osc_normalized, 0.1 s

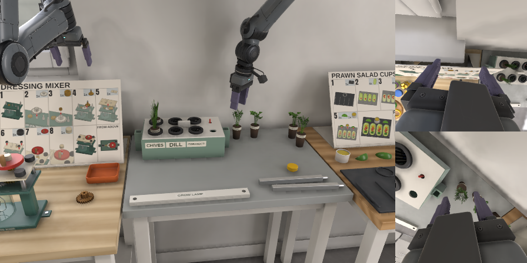R 420 -323 153, 6 9 -99, 82 -57 0, 58. L 356 270 332, 34 0 -94, 0 -100 0, 94. Base. Camera -758 -154 617, 89 -1 -45, 0 -100 1

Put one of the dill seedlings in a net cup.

[-0.001, -0.001, -0.026, 0.000, 0.000, 0.000, -0.24, 0.000, 0.000, 0.000, 0.000, 0.000, 0.000, -1.00, 0.000, 0.000, 0.000]
